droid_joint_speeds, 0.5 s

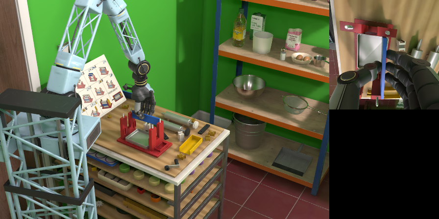R joints 14 30 -10 130 20 16 -27, 525 -196 163, 8 -3 -100, 97 -24 8, 3, tips 0 -16 176, 30 10 178, 0 11 178, -30 11 178. Torso joints 684. Base. Camera -1330 -820 1347, 83 23 -51, 27 -96 0

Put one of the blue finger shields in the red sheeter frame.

[-0.23, 0.27, -0.27, -0.39, -0.07, 0.65, 0.24, 1.00, 0.000, 0.000, 0.000, 0.000, 0.000, 0.000, 0.000, 0.000, 0.000, 0.000, 0.000, 0.000, 0.000, 0.000, 0.000, 0.000]
